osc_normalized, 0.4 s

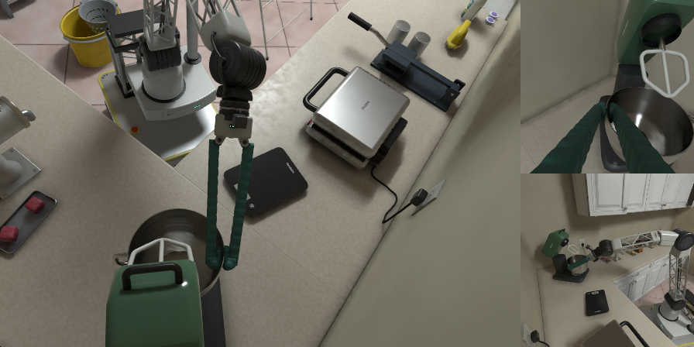R 1072 -215 202, 72 -39 -57, -48 -88 0, 2. Camera 1251 -356 1010, -35 34 -87, 47 87 15

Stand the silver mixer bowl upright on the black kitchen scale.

[-0.279, 0.342, 0.006, 0.014, 0.011, 0.089, 1.00]
